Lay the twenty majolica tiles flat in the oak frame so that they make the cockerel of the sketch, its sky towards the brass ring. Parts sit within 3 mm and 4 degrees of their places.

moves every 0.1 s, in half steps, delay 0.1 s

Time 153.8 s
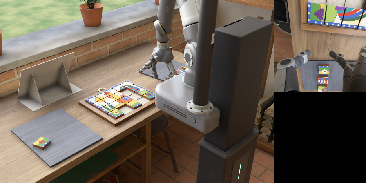C530 R537709662500600500425500566061t500457676i530624657m500541678r470624657e545557608

R573502608502494501500i500501499
R568504604502494501500
R566508597
R559510586503496499500
R547512571503496499500
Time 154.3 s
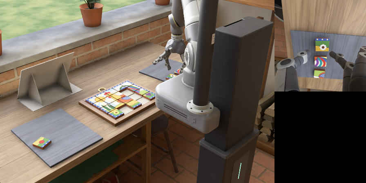C530 R556710689500600500422500562061t500457676i530623658m500541678r470625657e555569622

R533510552502496501500
R524508536
R514504520
R504502508
R501500503
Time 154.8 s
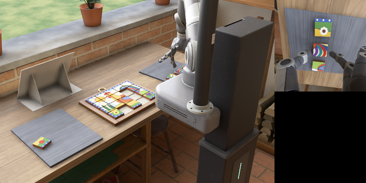C530 R562712698500600500421500561061t500457676i530623658m500541678r470625657e559575627

R500500500
hold
hold
R500512500
R499526502
R499530502
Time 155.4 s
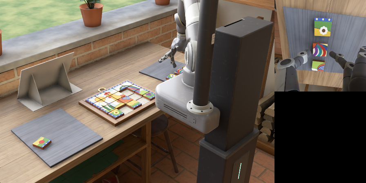C530 R562714698500600500421500561061t500457676i530623658m500541678r470625657e559576628

R500524500t500504500m500496500
R501516498t500505500m500495500
R501510498t500505500m500495500
Rt500505500m500495500
Rt500500499m500495500
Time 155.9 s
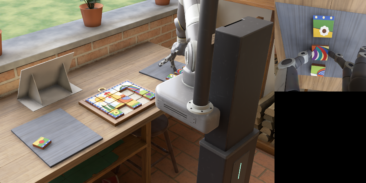C530 R562719698500600500421500561054t500460676i530623658m500537678r470625657e559579630

Rt500501500m500499500
Rt500504499i500500499m500494498r500498501
R500500500t500508499i500497503m500490498r500495504
R500490500t500509498i500493506m500487497r500493506
R500476500i500492506r500492506
R495462496t500509498i500491507r500492506
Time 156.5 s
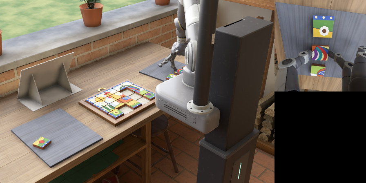C530 R562718698500600500421500561050t500462676i530618663m500535678r470619661e559577629

R487456489i500493505r500492506
R465462471500502500500i500493504r500492505
R443476451498504499500i500496502r500492505
R420488432498504499500i500495503r500492505
R406496421500504500500i500493504r500492505
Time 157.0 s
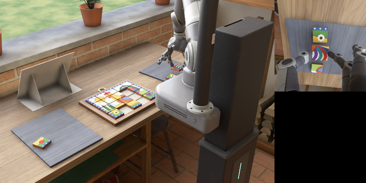C530 R555709692500600500422500562050t500462676i530607670m500535678r470608669e555569623

R401500418500506500500i500493504r500492505
R402500416498506499500
R402500416498504499500i500497502
R402500416500504500500
R402500416500506500500
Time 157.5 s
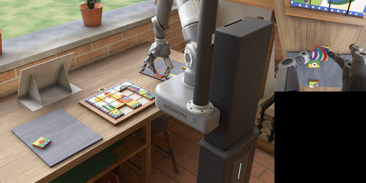C530 R528709670500600500425500566050t500462676i530600674m500535678r470598675e540561611

R401500418498506499500i500500499
R405506421497504501500
R410510423499504502500
R422514431i500496501
R434514446500502500500
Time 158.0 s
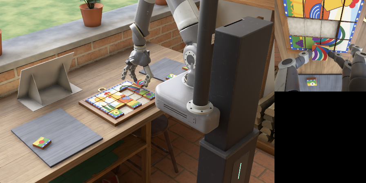C530 R499711645500600501428500570050t500462676i530599674m500535678r470598676e522558598

R452514460498502499500
R469512473497502501500
R482506483
R492502493
hold
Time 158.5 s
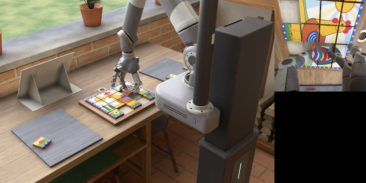C530 R489714637500600500430500571050t500462676i530595676m500535678r470598676e517560595

hold
hold
R500500500502500501500
hold
hold
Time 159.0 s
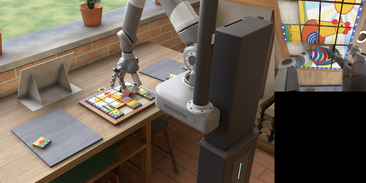C530 R489714637500600500430500571050t500462676i530595676m500535678r470598676e517560595

hold
R502506501
R502512501
R502514501
R502512501t500506499m500491498
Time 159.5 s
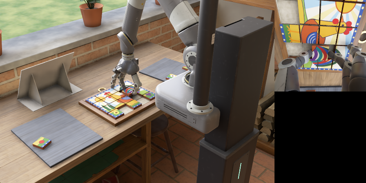C530 R489716637500600500430500571050t500462676i530595676m500535678r470598676e516561596

R500508500500502500500t500502500m500497500
R501504498502502501500t500499500m500501500
R503500499509500510500t500498500m500502500
R502494501518500517500t500497500m500503500
R495490509513500513500t500497500
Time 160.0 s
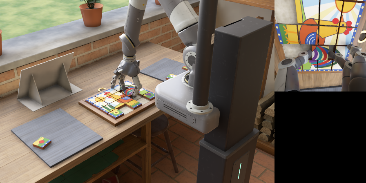C530 R489716637492599508430489571054t500460676i530595676m500538678r470598676e519559596

R485496514t500498500i500510495m500502500r500509495
R479500518i500515492m500502500r500515491
R481500519500500500500i500514492
R488500511i500510494r500509494
R494500504
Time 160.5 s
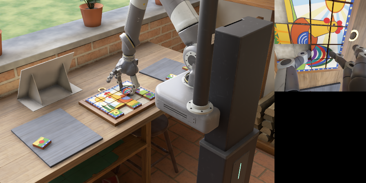C530 R485716641490599510431486571059t500458676i530610668m500540678r470612667e518560597

Ri500505497r500504497
R499500502
hold
hold
R503490499t500501500
R505478498t500499500m500501500
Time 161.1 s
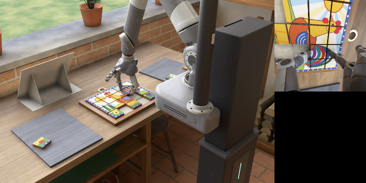C530 R485716641490599510431486571060t500457676i530614665m500540678r470616664e519559597

R508472501497502497500t500499500i500503498r500502498
R513474511494506494500i500506495r500505496
R531480527491516490500i500508494m500501500r500507494e497498497
R552486545490526492500i500507495r500506495e501506511
R572494561490536492500r500504496e512512527
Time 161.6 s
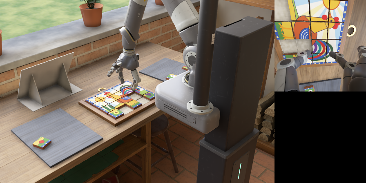C530 R489710644495600506435492575061t500457676i530619661m500541678r470620661e520557594

R587500572489542494500i500502498e520518541
R594500579492544497500r500502499e525518544
R596498577498546499500e528514541
R597500575501546498500e529516539
R594500577501546498500e529520539
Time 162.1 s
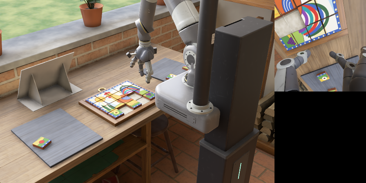C530 R513709663500600500469500595061t500457676i530624657m500541678r470625657e526561605

R594500577502544501500e528522541
R594500577502544501500e528526541
R594500577500546500500
R594500577500546500500
R594500577503544499500
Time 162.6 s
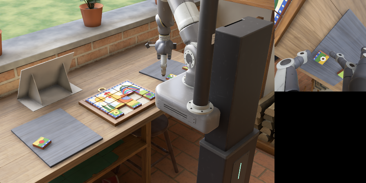C530 R539709684500600499513501599061t500457676i530625657m500541678r470625657e534568616

R595500575503544499500
R591504574502544501500
R588508570502542501500
R576510562503534499500
R561512551503528499500
